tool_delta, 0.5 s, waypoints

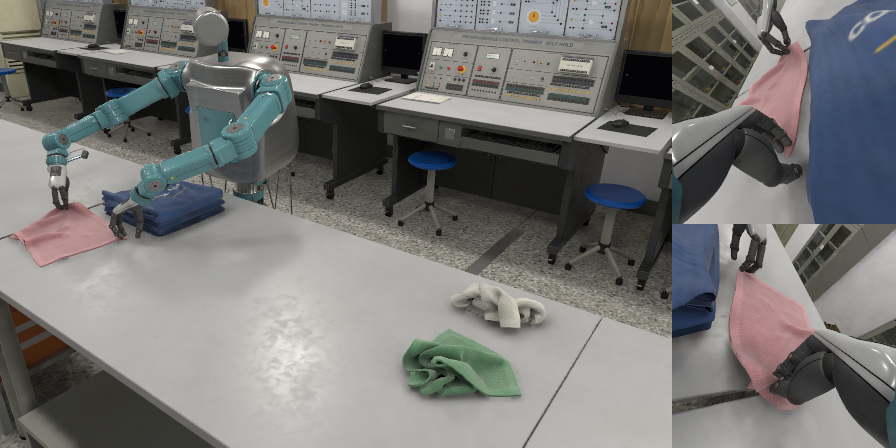R -924 760 1783, 0 100 0, 16 0 -99, 0, tips 14 34 124, 21 48 125, 3 47 124. L -648 781 1607, -2 100 0, 100 2 -10, 30, tips 15 -24 124, 21 -69 125, 4 -70 126. Base. Camera 1598, 0 42 91, 100 0 0

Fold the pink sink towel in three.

R500500500t505534484i497476487m502491495 L499488484500500489534t500517500i500483500m500483500 B500500500
